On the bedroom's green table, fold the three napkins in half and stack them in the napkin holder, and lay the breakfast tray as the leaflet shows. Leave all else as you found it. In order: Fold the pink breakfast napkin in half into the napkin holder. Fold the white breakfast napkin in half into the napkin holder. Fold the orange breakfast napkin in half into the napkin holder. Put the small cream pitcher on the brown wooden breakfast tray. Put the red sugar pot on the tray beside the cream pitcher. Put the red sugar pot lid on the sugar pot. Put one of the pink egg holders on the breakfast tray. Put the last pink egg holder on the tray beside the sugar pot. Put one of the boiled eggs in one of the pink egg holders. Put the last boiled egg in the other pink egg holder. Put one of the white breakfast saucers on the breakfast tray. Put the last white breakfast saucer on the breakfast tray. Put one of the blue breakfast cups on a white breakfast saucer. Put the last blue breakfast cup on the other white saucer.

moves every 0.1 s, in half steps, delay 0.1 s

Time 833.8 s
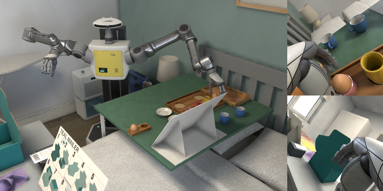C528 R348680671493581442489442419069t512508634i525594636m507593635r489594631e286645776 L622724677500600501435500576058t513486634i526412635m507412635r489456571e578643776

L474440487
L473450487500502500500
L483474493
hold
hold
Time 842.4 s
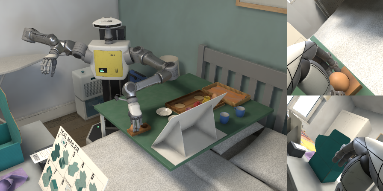C528 R347680672493581442489442419069t512508634i525594636m507593635r489594631e286646777 L484736594500600500465500594035t514480634i526427636m506431636r489456571e543681677

Lr500500497
Lt500495500m500502499r500500497
Lr500500497
Lt500495500i499503500r500499497
hold
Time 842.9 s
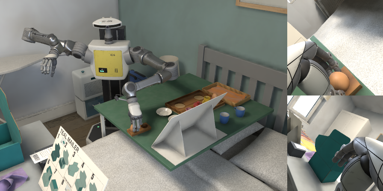C528 R347680672493581442489442419069t512508634i525594636m507593635r489594631e286646777 L483736594500600500465500594033t514478634i526428635m507430635r489456567e543681677

Lt500495499
Lt500495499r500500499
L501494502
L501486502
L501470502
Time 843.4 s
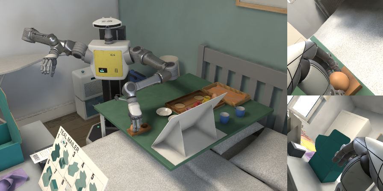C528 R347680671493581442489442419069t512508634i525594636m507593635r489594631e286646777 L484735594500600500465500594033t514478634i525428636m507430635r489455565e543680677

L503456503e498476499
L518446511e512466509
L536444522
L554458531500498500500
L564474533500496500500t500494499i500504499
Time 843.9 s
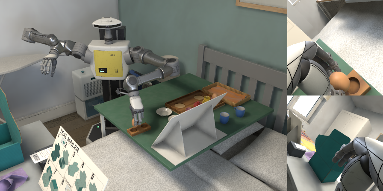C528 R347680672493581442489442419069t512508634i525594636m507593635r489594631e286646777 L489724596500600499464501593033t514478634i525428636m507430635r489455565e550673681

L568486534502496501500t500493499i500505499m500503500r500499499
L568488534502496501500t500493499
L567488536500496500500t500493499
L567488536500496500500t500494499i499504499
L569488537502494501500t500494499e539480548
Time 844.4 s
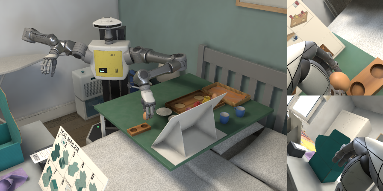C528 R347680671493581442489442419069t512508634i525594636m507593635r489594631e286646777 L506720605500600499461501592032t514478634i526429636m507430636r489454564e563670694

L569488537502494499500t500494499
L565488536501496498500t500494499
L565490536500496500500t500494499
L567492536500496500500t500494499m500502499r500501501
L569494537500496500500t500494499
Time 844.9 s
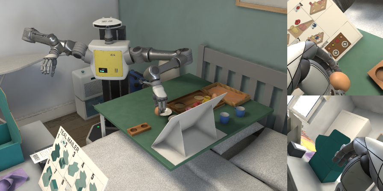C528 R347680671493581442489442419069t512508634i525594636m507593635r489594631e286646777 L524718615500600499457500590032t514478634i526429636m507431636r489454564e573665709

L569496537502496501500t500494499
L567498536502496501500t500494499
L567500536500494500500t500494499
L567500536t500494499
L567500538500496500500t500494499
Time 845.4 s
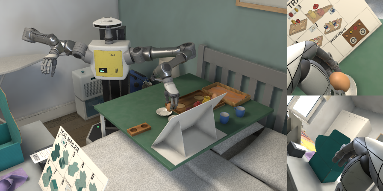C528 R347680672493581442489442419069t512508634i525594636m507593635r489594631e286646777 L543718624500600500453500588032t514478634i526429636m507431635r489455565e580661725

L567500538500496500500t500494499
L567502536500496500500t500494500
L567500536500496500500t500494500
L567502536501494498500t500494499
L563502535t500493499
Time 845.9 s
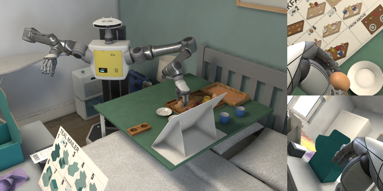C528 R347680672493581442489442419069t512508634i525594636m507593635r489594631e286646777 L561719634500600500450500587032t514478635i526429636m507431635r489455565e583655740

L552508530500498500500t500492499i499505499r500499499
L540512523500498500500t500494499i500504499
L525512515t500493499
L514508510t499494499
L507502506t499494499i499504499
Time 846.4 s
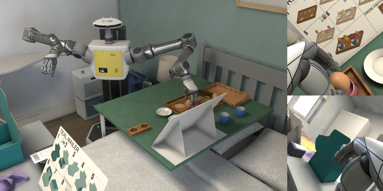C528 R347680672493581442489442419069t512508634i525594636m507593635r489594631e286646777 L572722640500600500448500586032t514478634i526429636m507431635r489454564e583652747

Lt499494499r500501501
Lt499494499
Lt500494499
Lt500494499
Lt500494499
L498498501t499494499
Lt499494499
L498498501t499494499
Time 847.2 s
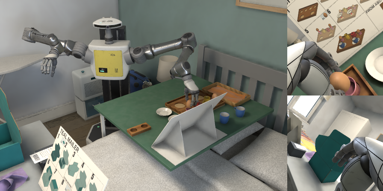C528 R347680672493581442489442419069t512508634i525594636m507593635r489594631e286646777 L573722640500600500448500586032t514478634i526429636m507431635r489455565e583652747

Lt499494499
Lt499494499
Lt499494499
L499500504t499494499
L499504502t499494499
L499506502t499494499
L499508502t499494499
L499508502t499494499
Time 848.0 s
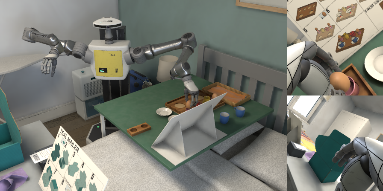C528 R347680671493581442489442419069t512508634i525594636m507593635r489594631e286646777 L572723640500600500448500586032t514478634i526429636m507431635r489455565e583653747

L498508501t499494499
L498508501t499494499
L499508502t499494499
L499508502t499494499
L499508502t499494499
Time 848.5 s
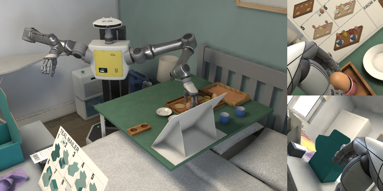C528 R347680671493581442489442419069t512508634i525594636m507593635r489594631e286646777 L572726640500600500448500586032t514478634i526429636m507431635r489455565e583653746

L499510502t499494499
L499510502t499494499
L499506502t499494499
Lt499494499
Lt499494499
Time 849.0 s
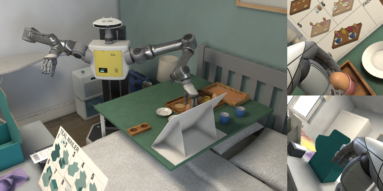C528 R347680671493581442489442419069t512508634i525594636m507593635r489594631e286646777 L573729640500600500448500586032t514478634i526429636m507431635r489455565e583654745

Lt499494499
Lt499494499
L499498502t499494499
L499502502t499494499
Lt500497500i500502500m500501500
Lt500501500i500501500m500501500
Li500499500m500499500
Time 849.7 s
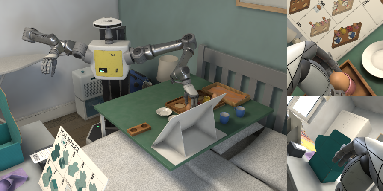C528 R347680672493581442489442419069t512508634i525594636m507593635r489594631e286646777 L573730640500600500448500586033t514479634i526428636m507430635r489455565e583654745

Lt500501500
Lt500501500i500499500m500498500
Li500499500m500498500
Lt499504500i500495500m500494500
Lt499506500i500490500m500488500r500501503
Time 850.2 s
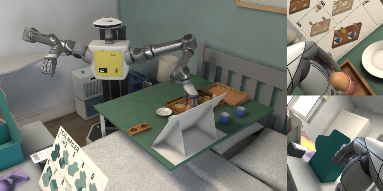C528 R347680672493581442489442419069t512508634i525594636m507593635r489594631e286646777 L573730640500600500448500586037t513480634i526426636m507428635r489455565e583654745

Lt499508500i500487500m500486500r500501505
Lt499507500i500489500m500489500r500501505
Lt499504500
Lt500500499r500500502
hold
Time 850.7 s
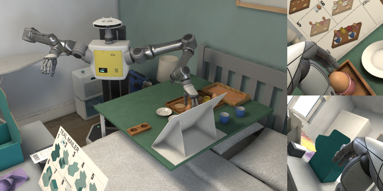C528 R347680672493581442489442419069t512508634i525594636m507593635r489594631e286646777 L573730640500600500448500586061t512489634i526411636m507412636r489457571e583654745

Lt500498500
L499496502
L499490502
L499480502
L498468501
L495454503500502500500
